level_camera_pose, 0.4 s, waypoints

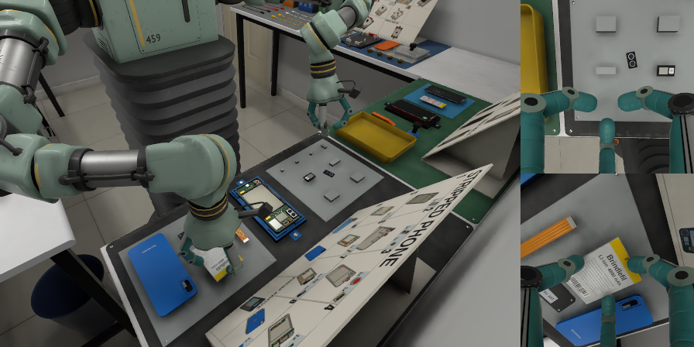R -75 480 266, 1 100 0, -31 0 -95, 57, tips 0 -38 146, 29 17 146, -32 21 147. L 189 427 604, 22 95 -23, -38 -14 -92, 26, tips 0 21 133, 18 -11 132, -18 -10 133. Base. Camera 517, 1 70 72, 100 -1 0
R481620316501600500469500405057t500500500i500500500m500500500 L547607401522595477462486408026t500500500i500500500m500500500 B500500500

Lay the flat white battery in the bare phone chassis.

R496615342523596486465495406042t500509498i492495497m511492497 L547607401522595477463486408026
